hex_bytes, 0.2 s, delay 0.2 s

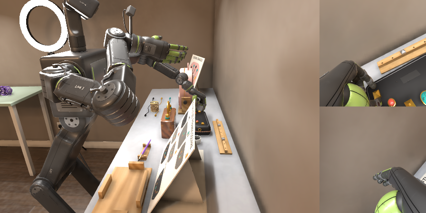R 43 68 852, 56 2 83, 76 38 -53, 96, tips 15 -12 123, 21 106 124, 4 106 125, -13 107 122, -28 104 102. L 222 503 1255, -1 98 -20, -100 1 7, 11, tips 15 -29 124, 15 -65 125, 7 -44 69, -10 -41 62, -22 -40 57. Base. Camera 577, -2 35 94, 100 5 0

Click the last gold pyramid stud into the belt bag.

8008008008008008000008008008008008008008008008008008008008008008008108007D3800800800E32800800800800800800801801810800800800800800800800800800
